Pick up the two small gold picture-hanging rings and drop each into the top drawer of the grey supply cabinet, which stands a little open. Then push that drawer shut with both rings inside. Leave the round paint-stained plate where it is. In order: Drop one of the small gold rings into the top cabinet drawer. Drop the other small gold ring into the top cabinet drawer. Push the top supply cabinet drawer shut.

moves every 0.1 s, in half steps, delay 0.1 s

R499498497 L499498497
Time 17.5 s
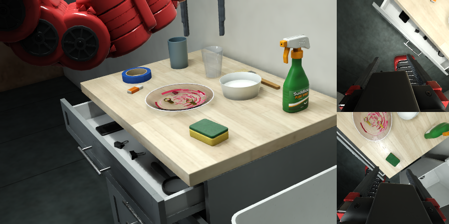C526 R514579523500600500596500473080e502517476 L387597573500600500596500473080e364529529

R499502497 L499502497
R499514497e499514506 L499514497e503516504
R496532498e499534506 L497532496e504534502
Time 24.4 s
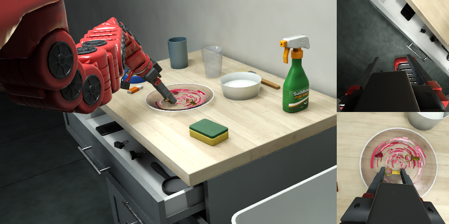C526 R486646578547585526549500413045e452575512 L387620573500600500596500473080e364552529

hold
hold
R483468486499500502500
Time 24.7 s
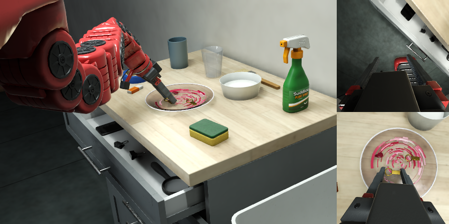C526 R486646579547585526549500413045e452575512 L387620573500600500596500473080e364552529

R462442474497500505500
R433428456494500511500
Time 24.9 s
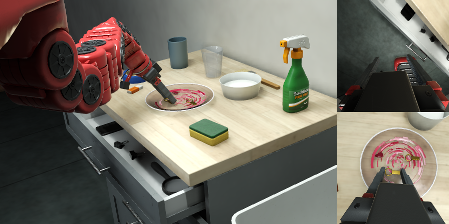C526 R485645578547585526549500413045e452574512 L387620573500600500596500473080e364552529

R413436443491500516500 L500496496
R391458436489500519500
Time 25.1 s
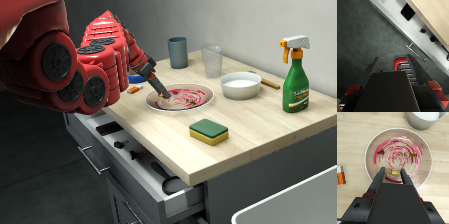C526 R480639575545586525549500413045e452570508 L387620573500600500596500473080e364552529

R383482431485500524500
R377496430484500525500e466500479
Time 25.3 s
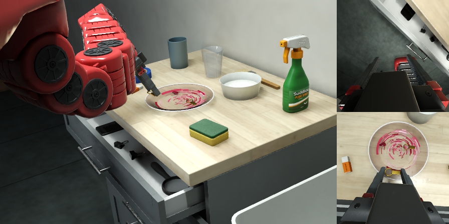C526 R474635571541588524549501413045e451569504 L387620573500600500596500473080e364552529

R379506429483500527500e467508482
R391514436485500524500 L499498497
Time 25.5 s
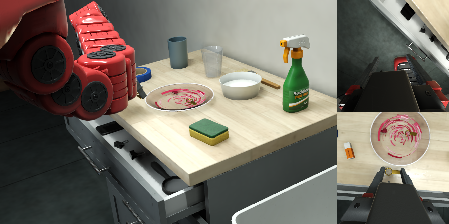C526 R463634566535591521550501413045e448569502 L387620573500600500596500473080e364552529

R406532444486500522500
R429556459e467546489
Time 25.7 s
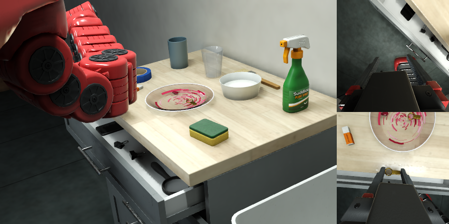C526 R451635558526595516550501413045e445570499 L387620573500600500596500473080e365552529

R453576474497502505500e459570484
R480598487504500497500e467580484
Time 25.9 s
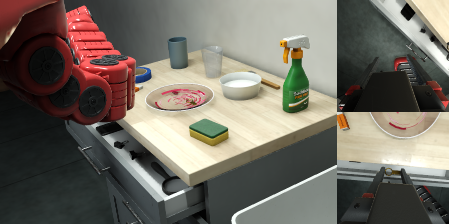C526 R444640554521597512550500413045e442573498 L387620573500600500596500473080e364552529

R496616495506500494500e470590488
R505624503507500492500e466600491
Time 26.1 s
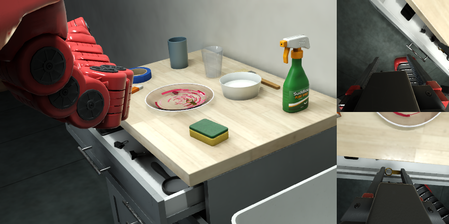C526 R441648553522597512549499413045e439580497 L387620573500600500596500473080e364552529

R510622503508500490500e465602490
R511612504508500490500e474588493
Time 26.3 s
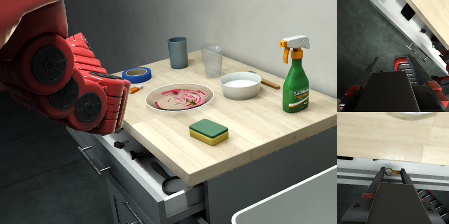C526 R441659553524596512549499413045e436588496 L387620573500600500596500473080e364552529

R511594501507498492500
R508556502
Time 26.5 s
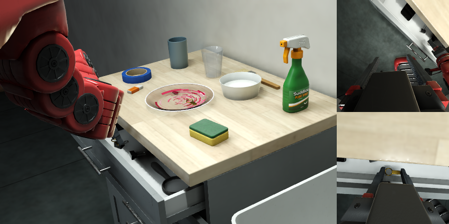C526 R442670553526595514549499413045e433597495 L387620573500600500596500473080e364552529

R504524500
hold
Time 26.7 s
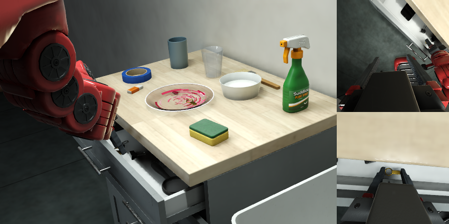C526 R443677554528595515549499413045e433601495 L387620573500600500596500473080e364552529

hold
hold
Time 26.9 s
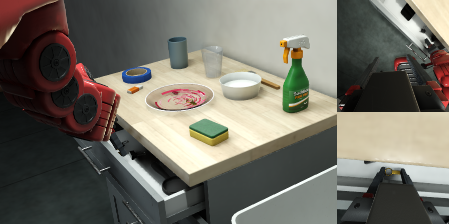C526 R443677554528595516550500413045e433602495 L387620573500600500596500473080e364552529

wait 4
R502498496500500500510
hold
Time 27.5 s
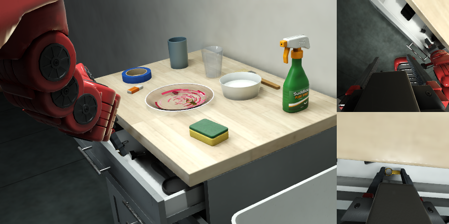C526 R443677554528595516550500413045e433602495 L387620573500600500596500473080e364552529

hold
R501496498
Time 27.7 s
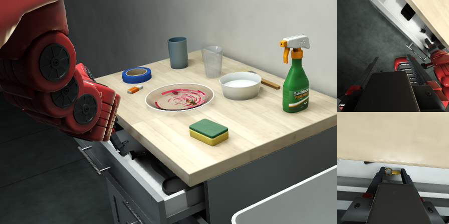C526 R443677554528595516550500413046e433602495 L387620573500600500596500473080e364552529

hold
hold
hold
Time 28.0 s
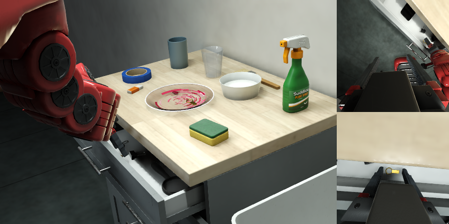C526 R443677554528595516550500413055e433601495 L387620573500600500596500473080e364552529

R497456496499500502500
R494414494498500504500e484470496
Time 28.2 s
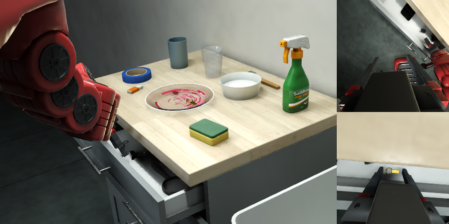C526 R443677554528595516550500413055e433601495 L387620573500600500596500473080e364552529

R490378492496500507500e475458500
R487372486493500508500e475450504
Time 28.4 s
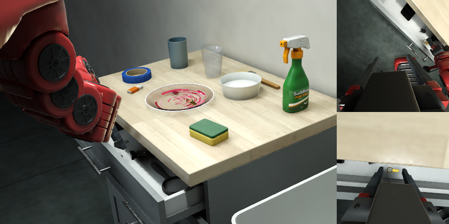C526 R443668554527595516550501413055e432599494 L387620573500600500596500473080e364552529

R490366490493500508500e490434515
R495370493493500508500e508424523
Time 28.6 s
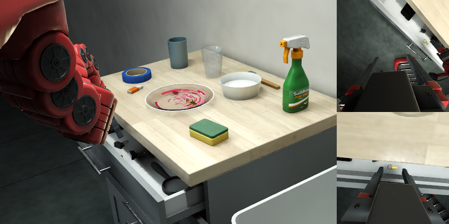C526 R442657553524596514550501413055e429595494 L387620573500600500596500473080e364552529

R513388498
R533412502
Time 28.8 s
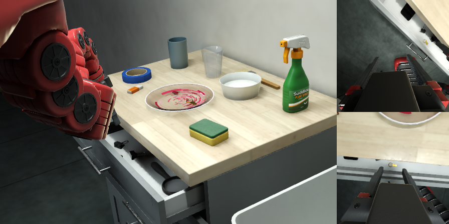C526 R441646553521597514549501413055e429589495 L387620573500600500596500473080e364552529

R565438511497500496500e555456525
R591460521502500492500e569468524
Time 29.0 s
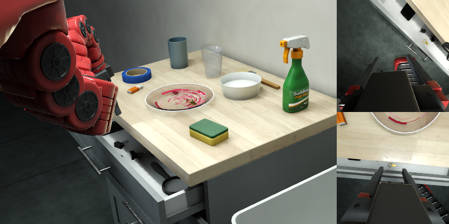C526 R444639554521597513550501413055e431584496 L387620573500600500596500473080e364552529

R615480527505500487500
R625492530506500485500
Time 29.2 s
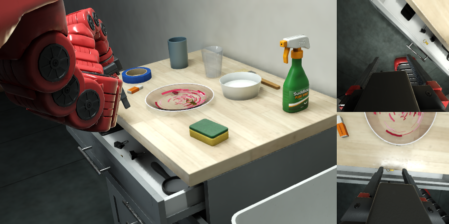C526 R453636556524596513549500413055e436581498 L387620573500600500596500473080e364552529

R632500534507500483500
R634500535507500483500
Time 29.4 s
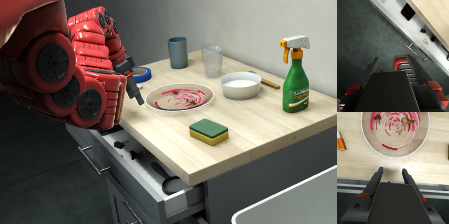C526 R464636559528595515549499413055e442580500 L387620573500600500596500473080e364552529

R636498536510500482500
R632500534510500482500
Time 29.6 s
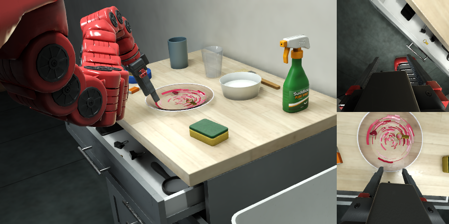C526 R476636563533593516549498413055e449580502 L387620573500600500596500473080e364552529

R625500530509498484500
R613498528508498486500
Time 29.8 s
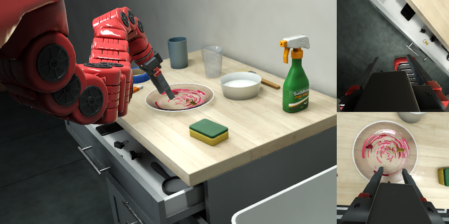C526 R487636566537591518549497413055e455579503 L387620573500600500596500473080e364552529

R576498519508498490500
hold
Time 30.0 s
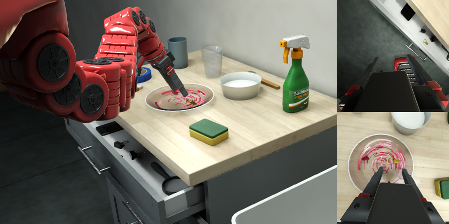C526 R495636568540590519549497413055e461578505 L387620573500600500596500473080e364552529

hold
R499498497
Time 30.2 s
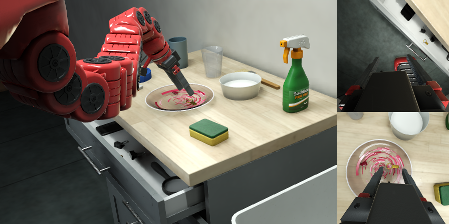C526 R500636569542588521549498413055e463578505 L387620573500600500596500473080e364552529

R499498497
hold
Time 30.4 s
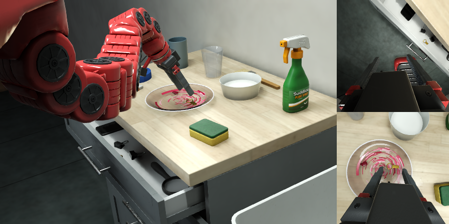C526 R500636569542588522549498413055e463578505 L387620573500600500596500473080e364552529

hold
R510522503
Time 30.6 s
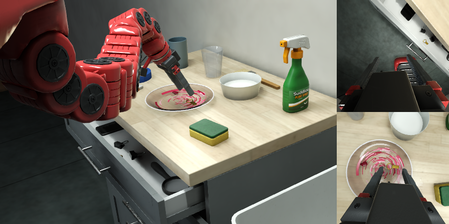C526 R500636569542588522549498413055e463578505 L387620573500600500596500473080e364552529

R520544509498502499500
R525554509
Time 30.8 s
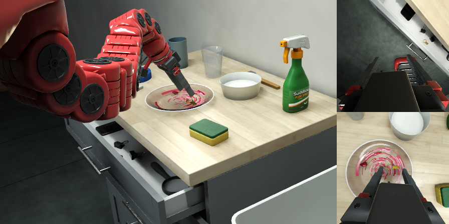C526 R500638570542588522550498413055e463579505 L387620573500600500596500473080e364552529

R522542510
R511524504
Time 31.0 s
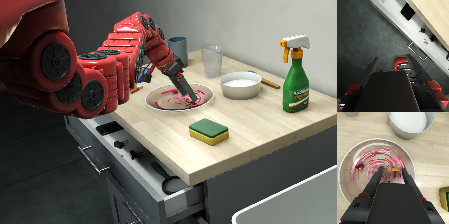C526 R503644571543588520549496413055e465578507 L387620573500600500596500473080e364552529

hold
R502498496
